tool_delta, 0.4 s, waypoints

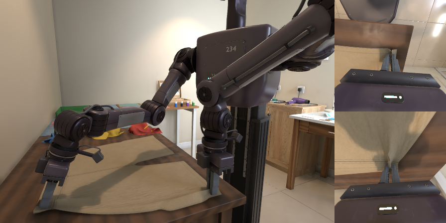R -314 311 436, -34 93 -15, 39 0 -92, 7. L 130 314 495, 0 100 0, 39 0 -92, 5. Base. Camera 451, 0 17 99, 100 0 0

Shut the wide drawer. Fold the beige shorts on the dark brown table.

R491488474501500500499 L499491471500500501502 B500500500
